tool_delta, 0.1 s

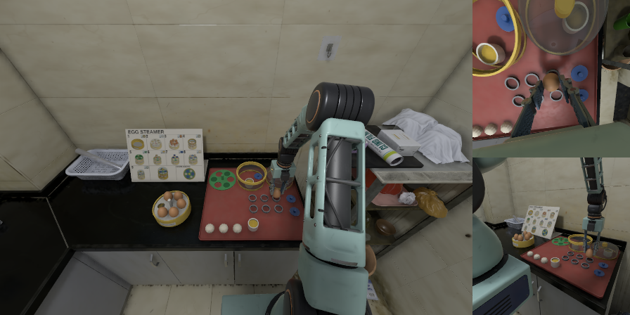R 205 688 542, 0 100 0, 100 0 9, 40. Base. Camera 763, 0 66 75, 100 0 0

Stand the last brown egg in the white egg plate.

R498468475500500500497 B500500500
